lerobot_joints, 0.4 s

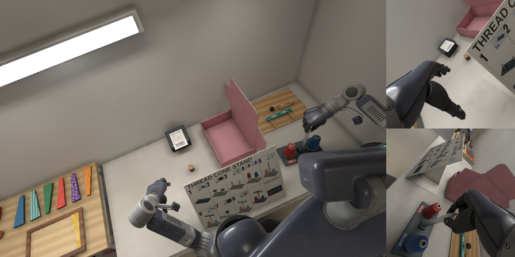R joints 90 67 -82 98 106 -85 -72, 378 -318 210, 7 5 -100, 21 98 6, 0, tips 16 37 124, 16 57 125, 7 45 63, -11 43 56, -22 42 51. L joints 50 29 -5 107 42 -115 -46, 400 380 218, 0 0 -100, -90 43 0, 96, tips 15 12 123, 21 -106 124, 4 -106 125, -13 -107 122, -28 -104 102. Torso joints 646. Base. Camera 16 249 1151, 56 -10 -82, -41 -89 -18
{"right_j1.pos": 89.8, "right_j2.pos": 67.2, "right_j3.pos": -81.7, "right_j4.pos": 98.5, "right_j5.pos": 105.9, "right_j6.pos": -84.9, "right_j7.pos": -72.1, "right_grip.pos": 0, "right_thumb_x.pos": 16.2, "right_thumb_y.pos": 36.5, "right_thumb_z.pos": 123.8, "right_index_x.pos": 16.5, "right_index_y.pos": 56.8, "right_index_z.pos": 125.4, "right_middle_x.pos": 6.6, "right_middle_y.pos": 45.5, "right_middle_z.pos": 62.8, "right_ring_x.pos": -10.6, "right_ring_y.pos": 43.4, "right_ring_z.pos": 56.1, "right_little_x.pos": -21.9, "right_little_y.pos": 41.8, "right_little_z.pos": 51.3, "left_j1.pos": 50.1, "left_j2.pos": 29.4, "left_j3.pos": -4.6, "left_j4.pos": 107.0, "left_j5.pos": 41.9, "left_j6.pos": -115.4, "left_j7.pos": -45.7, "left_grip.pos": 100, "left_thumb_x.pos": 15.0, "left_thumb_y.pos": 12.0, "left_thumb_z.pos": 123.1, "left_index_x.pos": 21.1, "left_index_y.pos": -105.7, "left_index_z.pos": 124.2, "left_middle_x.pos": 4.0, "left_middle_y.pos": -106.2, "left_middle_z.pos": 125.3, "left_ring_x.pos": -12.5, "left_ring_y.pos": -106.9, "left_ring_z.pos": 121.5, "left_little_x.pos": -28.2, "left_little_y.pos": -104.4, "left_little_z.pos": 102.2, "t1.pos": 646.0, "forward.pos": 0.0, "left.pos": 0.0, "turn_left.pos": 0.0}

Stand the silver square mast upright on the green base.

{"right_j1.pos": 89.9, "right_j2.pos": 66.7, "right_j3.pos": -82.1, "right_j4.pos": 98.3, "right_j5.pos": 105.4, "right_j6.pos": -84.7, "right_j7.pos": -72.5, "right_grip.pos": 0, "right_thumb_x.pos": 19.3, "right_thumb_y.pos": 58.4, "right_thumb_z.pos": 114.4, "right_index_x.pos": 20.0, "right_index_y.pos": 34.3, "right_index_z.pos": 114.9, "right_middle_x.pos": 6.6, "right_middle_y.pos": 45.4, "right_middle_z.pos": 62.7, "right_ring_x.pos": -10.8, "right_ring_y.pos": 43.7, "right_ring_z.pos": 55.6, "right_little_x.pos": -21.5, "right_little_y.pos": 41.7, "right_little_z.pos": 51.4, "left_j1.pos": 50.1, "left_j2.pos": 29.4, "left_j3.pos": -4.7, "left_j4.pos": 107.0, "left_j5.pos": 41.9, "left_j6.pos": -115.3, "left_j7.pos": -45.7, "left_grip.pos": 100, "left_thumb_x.pos": 15.0, "left_thumb_y.pos": 12.0, "left_thumb_z.pos": 123.1, "left_index_x.pos": 21.1, "left_index_y.pos": -105.7, "left_index_z.pos": 124.2, "left_middle_x.pos": 4.0, "left_middle_y.pos": -106.2, "left_middle_z.pos": 125.3, "left_ring_x.pos": -12.6, "left_ring_y.pos": -106.9, "left_ring_z.pos": 121.5, "left_little_x.pos": -28.2, "left_little_y.pos": -104.4, "left_little_z.pos": 102.2, "t1.pos": 646.0, "forward.pos": 0.0, "left.pos": 0.0, "turn_left.pos": 0.0}
